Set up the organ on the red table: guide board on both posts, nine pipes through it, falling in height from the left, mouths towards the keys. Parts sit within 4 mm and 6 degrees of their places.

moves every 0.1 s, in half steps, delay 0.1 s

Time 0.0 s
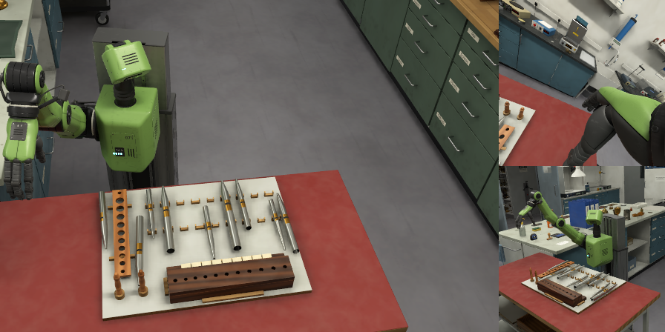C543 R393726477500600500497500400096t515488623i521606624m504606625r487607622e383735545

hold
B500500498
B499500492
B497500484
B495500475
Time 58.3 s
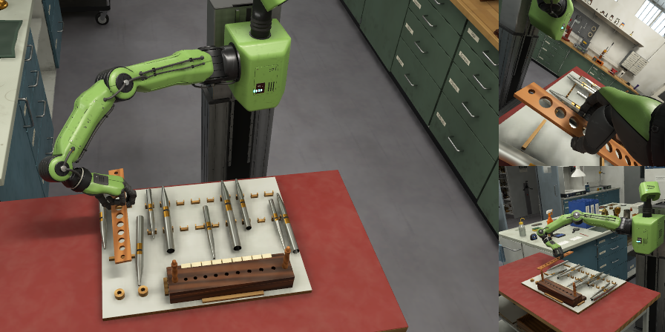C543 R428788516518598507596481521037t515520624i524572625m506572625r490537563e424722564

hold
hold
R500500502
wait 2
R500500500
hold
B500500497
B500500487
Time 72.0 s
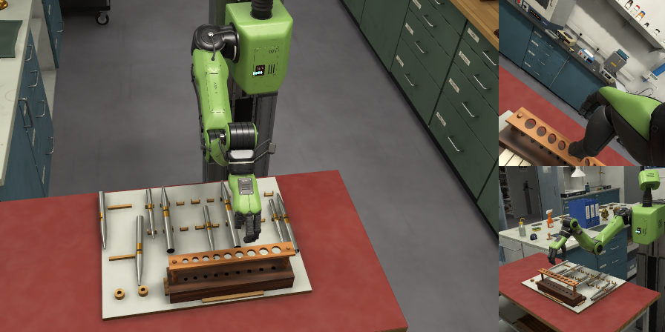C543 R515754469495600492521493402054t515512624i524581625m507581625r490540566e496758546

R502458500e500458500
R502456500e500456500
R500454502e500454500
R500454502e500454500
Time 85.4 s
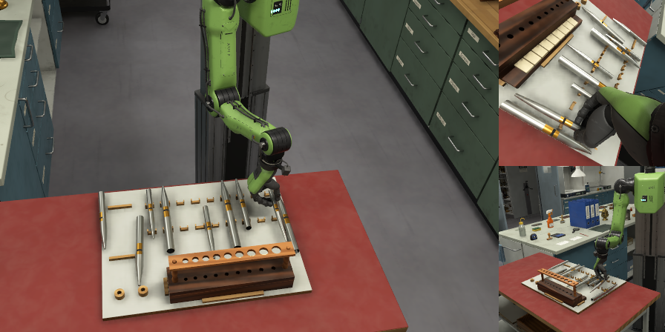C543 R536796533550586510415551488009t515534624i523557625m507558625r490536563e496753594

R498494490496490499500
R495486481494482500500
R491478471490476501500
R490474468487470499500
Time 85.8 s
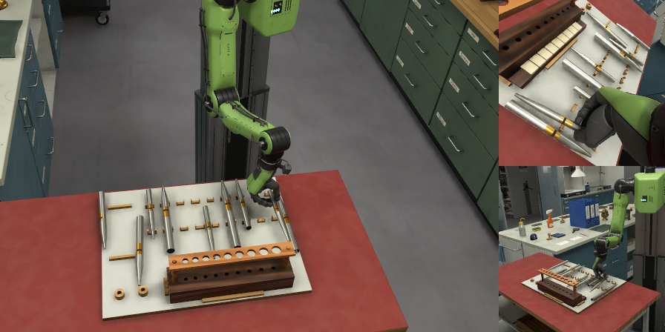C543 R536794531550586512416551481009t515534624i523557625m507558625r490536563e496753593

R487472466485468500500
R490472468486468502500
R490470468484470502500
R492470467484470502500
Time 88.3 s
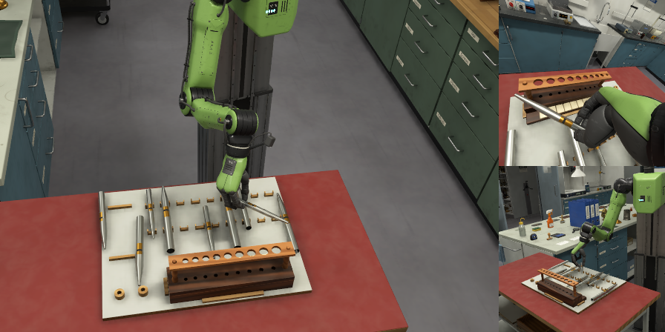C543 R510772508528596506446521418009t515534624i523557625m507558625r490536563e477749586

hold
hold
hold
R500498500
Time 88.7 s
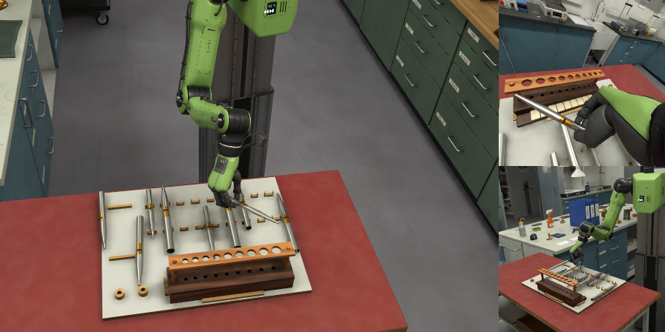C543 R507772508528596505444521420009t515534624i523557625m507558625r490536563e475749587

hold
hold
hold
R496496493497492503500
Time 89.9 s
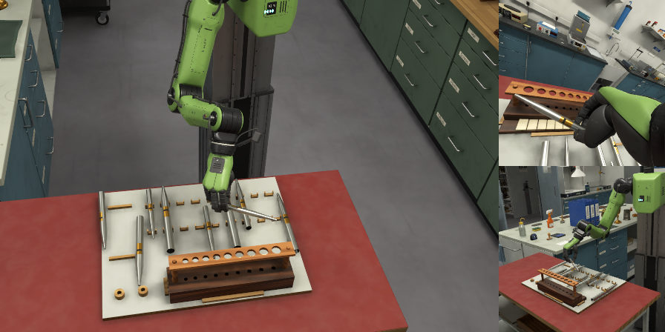C543 R500766498509599493473496404009t515534624i523557625m507558625r490536563e469747585

R485482475485472520500
R485482475485474520500
R486480477483474521500
R486480477483474523500
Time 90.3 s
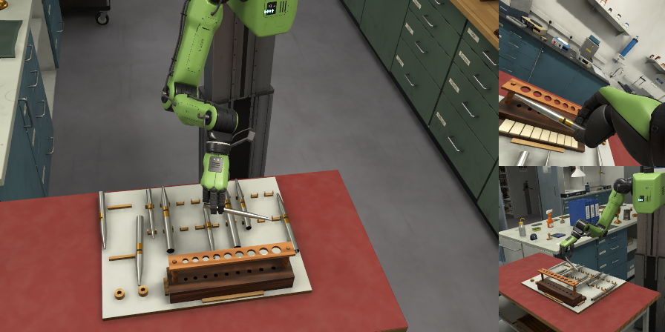C543 R497762492496598482494482402009t515534624i523557625m507558625r490536563e465745585

R486480477483474523500
R486480479483476523500
R486480479484476525500
R488478478484476525500
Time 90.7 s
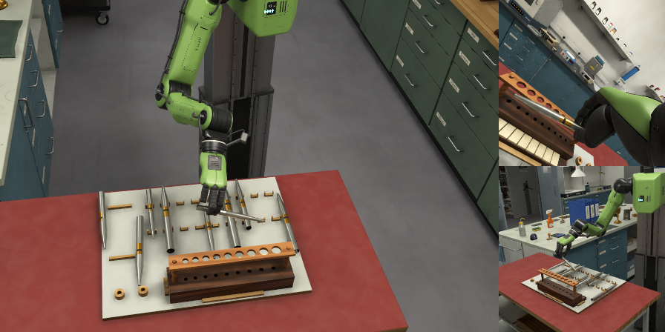C543 R493758487484594469516471406009t515534624i523557625m507558625r490536563e461744584

R490478478484478525500
R488478478482478525500
R489478480482478525500
R491478480482478525500
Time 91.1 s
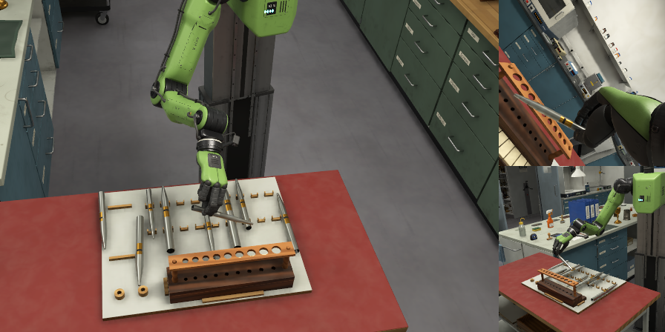C543 R490753481473585454538465414009t515534624i523557625m507558625r490536563e457742584

R491476480482480525500
R491478482482480527500
R491478482482480527500
R491478482482482527500
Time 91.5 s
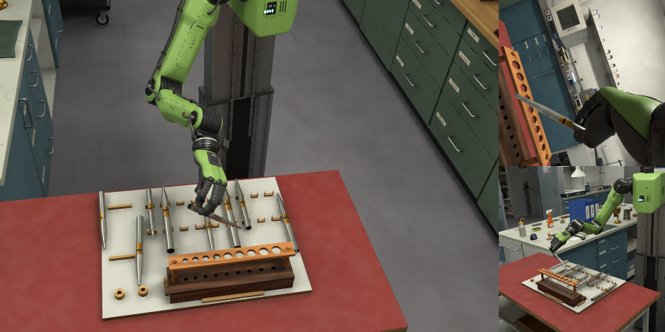C543 R488748477467574441555464424009t515534624i523557625m507558625r490536563e454741584

R491480482482482527500
R490482484482482527500
R490484484483484529500
R490486486483484529500
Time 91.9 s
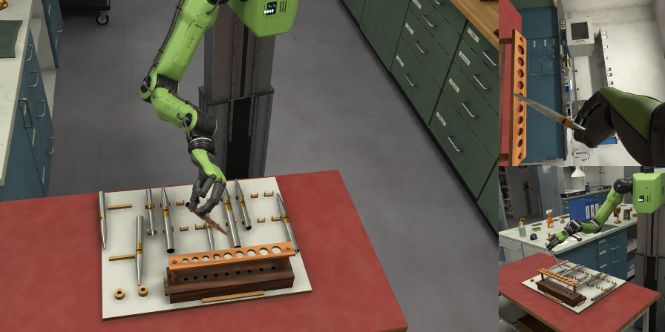C543 R485743472462555426573469439009t515534624i523557625m507558625r490536563e450739584

R490490486483484529500
R489492488483484529500
R489494488483486529500
R489498488483486529500
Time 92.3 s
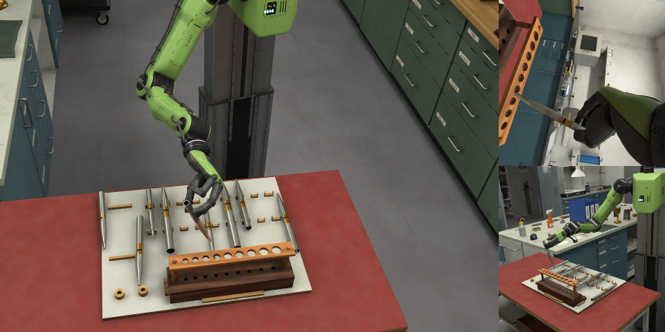C543 R483740469461537416585480451009t515534624i523557625m507558625r490536563e447737584

R489500488483488529500
R489504488486490526500
R489508488487492522500
R490512486492496517500
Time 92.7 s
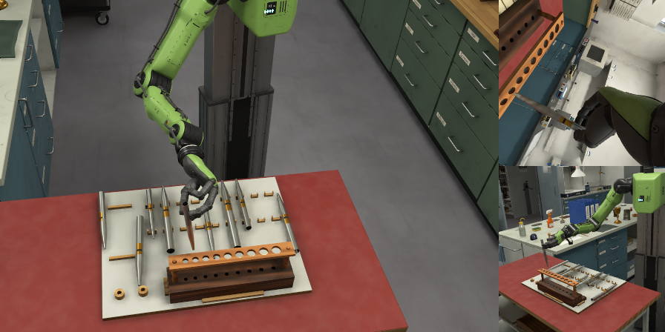C543 R481740466462519409592493460009t516534624i523557625m507558625r490536563e445736585

R490514486495498512500
R496508491
R499502496499500502500
hold
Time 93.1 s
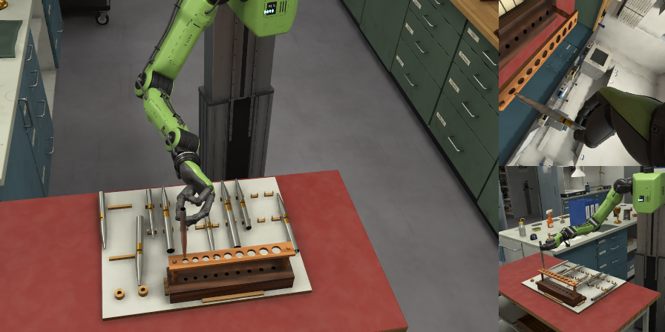C543 R479742464463513408592498462009t516534624i523557625m507558625r490536563e446737584

R500500500
hold
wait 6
R502504501498498500500
R502510501
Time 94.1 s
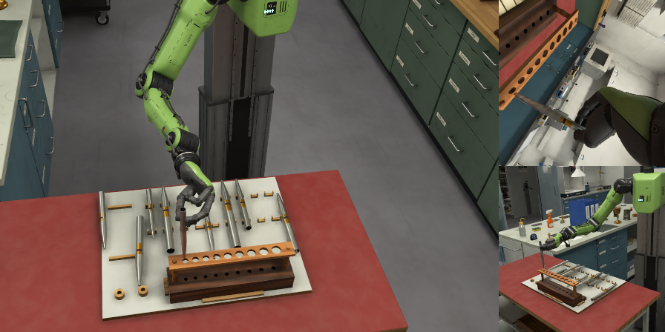C543 R479742464462513408592498462009t516534624i523557625m507558625r490536563e447737584

R502516500498496500500
R502520500
R502528501498498500500
R502534501500498500500
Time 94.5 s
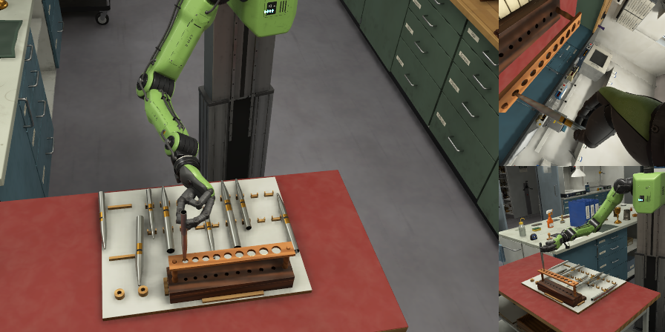C543 R479745464464511407593498464009t516534624i523557625m507558625r490536563e448738585

R500540500500498500500
R500540500
R500542500
R500542500
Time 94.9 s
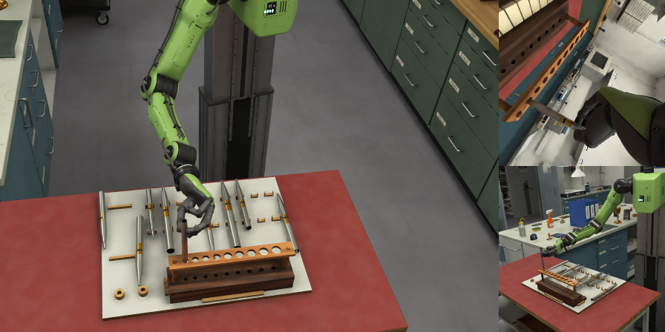C543 R479753464465511407594498465009t516534624i523557625m507558625r490536563e451740586

R500536500
R502530501
R500524502
R500520502
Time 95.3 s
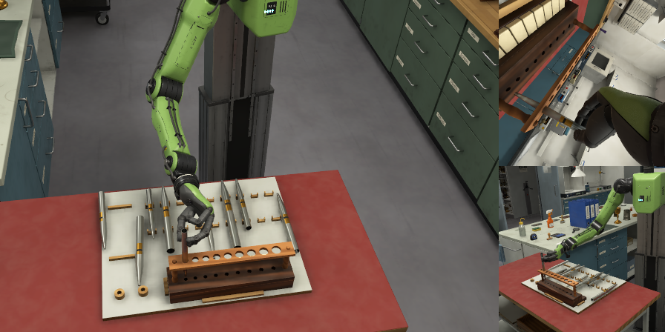C543 R479761464466511407594498465009t516534624i523557625m507558625r490536563e454742586

R500516502
R500516500
R500516500500500500500
R500516500
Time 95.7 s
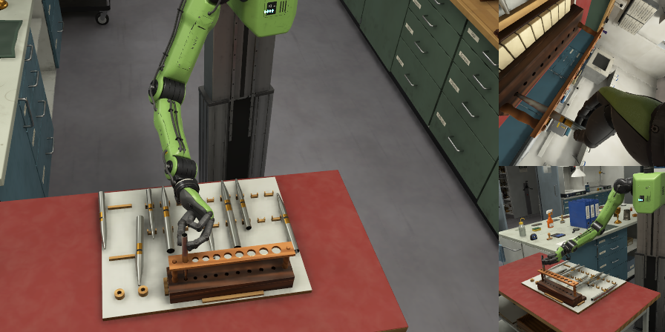C543 R479765464466511407594498465009t516534624i523557625m507558625r490536563e456742586

R500512502
R500506502
R500504500
hold
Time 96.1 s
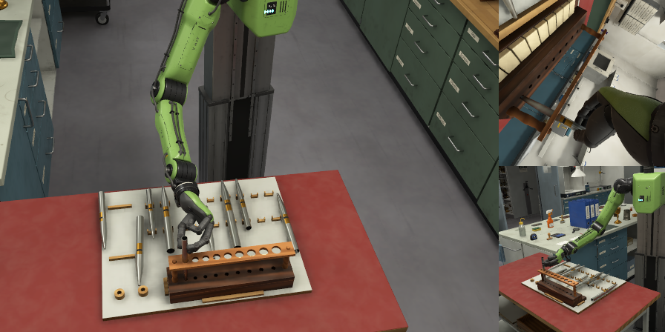C543 R479767464466511407594498465009t516534624i523557625m507558625r490536563e457743586

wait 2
R500502500
Rt501515495i499493497m499493497r500499501
Rt500505499i500498499m500497499
Rt500499500i500501500m500501500r500501500
Rt500498500i500502500m500502500r500501499
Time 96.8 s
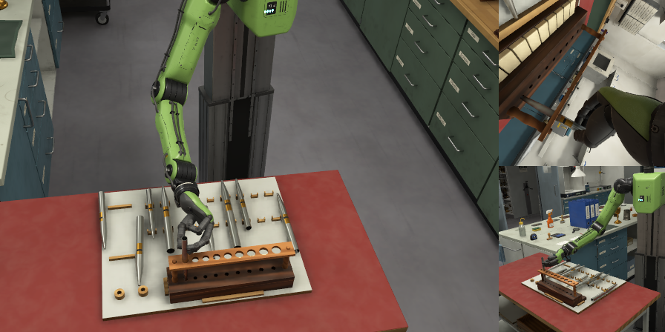C543 R479767464466511407594498465009t515534624i524557625m507558625r490535564e457743586

Rt500498500i500503500m500503500
hold
hold
R502498501t500501500i500502500m500502500r500502502
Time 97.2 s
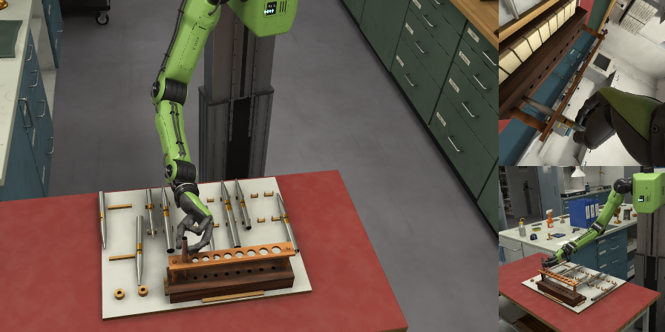C543 R479768464466511407594498465015t515531624i524560625m507561625r490536563e457743586

R502496501t500501500r500503502
R501494506t500501500r500503502
R502490510500498500500t500499500
R504488515500496500500t500499500r500501501
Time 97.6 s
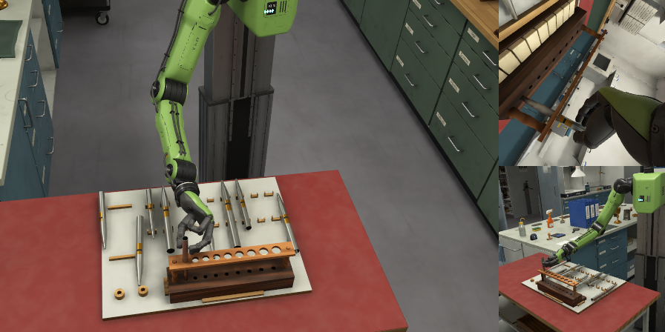C543 R479767464466511407594498465016t515531624i524562625m507563625r490539565e457743586

R507486519500496500500
R509482527500494500500
R511482536502494500500m499500500
R515486542507496496500
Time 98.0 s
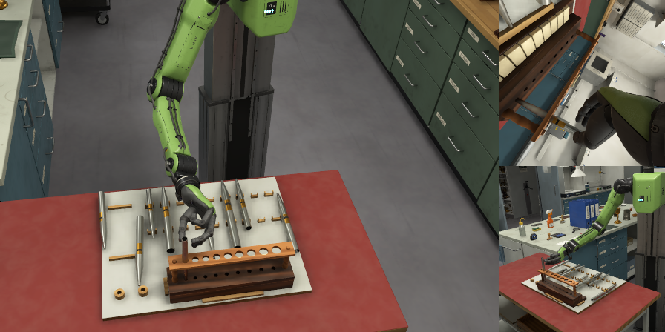C543 R481765467468511406595498467017t515531624i524562625m507563625r490540566e453743590

R516494539512498491500
R516508529518504483500
R515522517523510478500
R513526511525514477500
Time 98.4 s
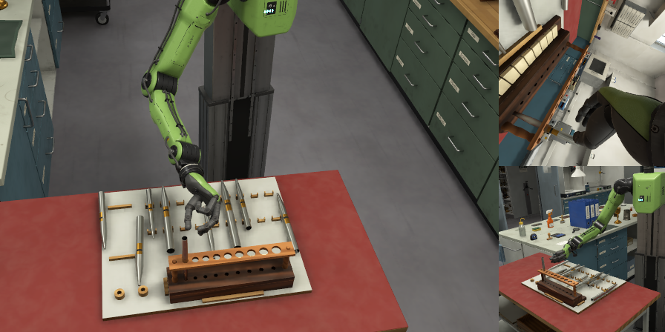C543 R484764476470521407595494468017t515531624i524562625m506563625r490540566e449743595

R513526509525516477500
R513524511523516476500
R513524511523516476500
R513522511523518476500
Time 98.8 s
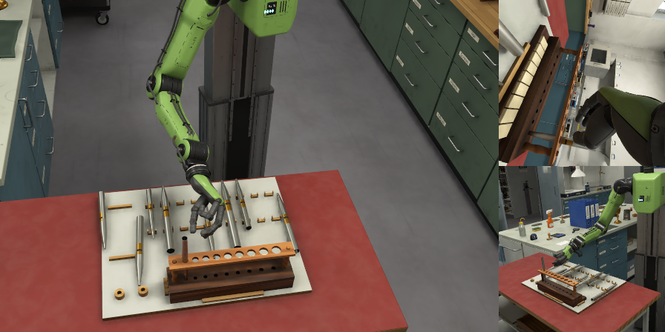C543 R486769478466540415590486458017t515531624i524562625m506563625r490540566e453745596

R513522511523518478500
R514522513523518478500
R514522513523518478500
R514520513521520478500
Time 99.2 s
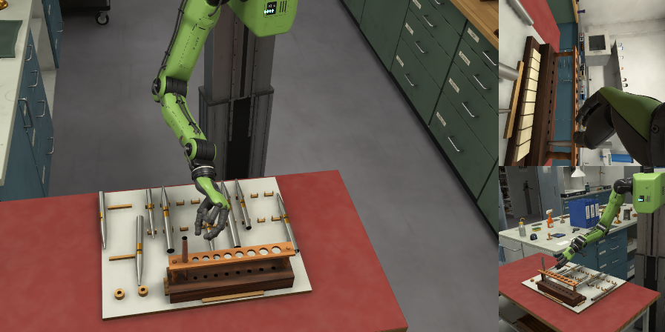C543 R489776481465562430579478442017t515531624i524562625m506563625r490540566e457746595

R516518513521520478500
R516518513521522478500
R514518513521522478500
R514518513522522480500
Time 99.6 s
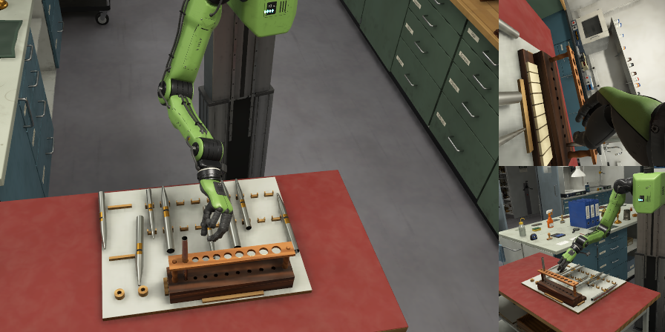C543 R492780485468577446565477428017t515531624i524562625m506563625r490540566e461748594

R514518515522522480500
R516518514522524480500
R516518514522524480500
R516516514522524482500
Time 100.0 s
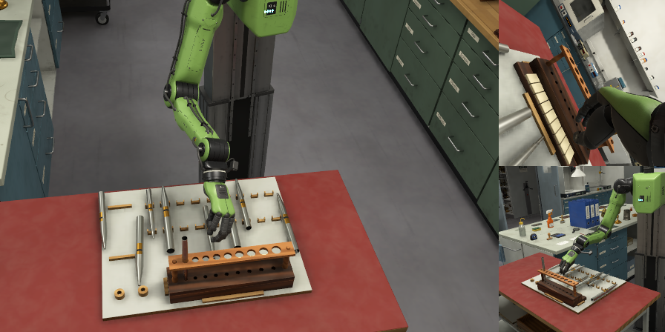C543 R496785488473589464548480415017t515531624i524562625m506563625r490540566e466749592

R516516514520524482500
R517514516520526482500
R517514518520526482500
R517512518521526484500
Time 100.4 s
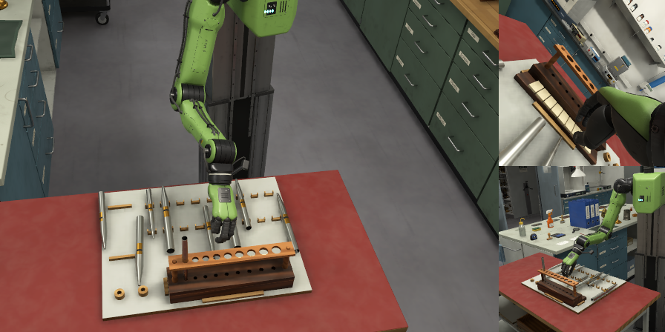C543 R499789492481597483529489405017t515531624i524562625m506563625r490540566e471749590

R519514518521526484500
R519512518521528484500
R519510518521528486500
R521510519521528486500
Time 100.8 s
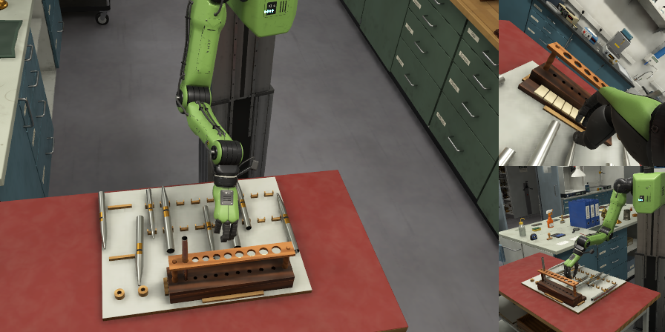C543 R504791497491600500509501400017t515531624i524562625m506563625r490540566e475749588

R522508521519528487500
R522506521520528489500
R524504521520528489500
R526502520520530489500
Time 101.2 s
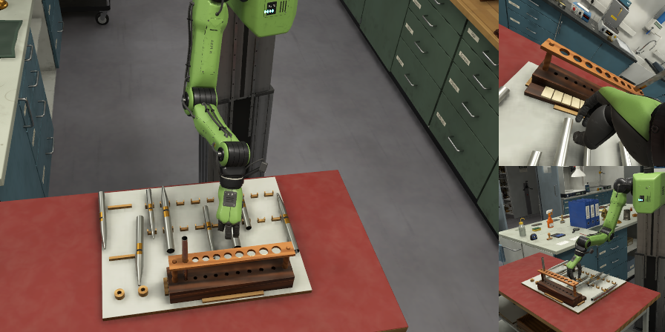C543 R508793501501599514492514401017t515531624i524562625m506563625r490540566e480749586

R524502523520530491500
R526498522521530493500
R526496522521530493500
R526496522519530493500
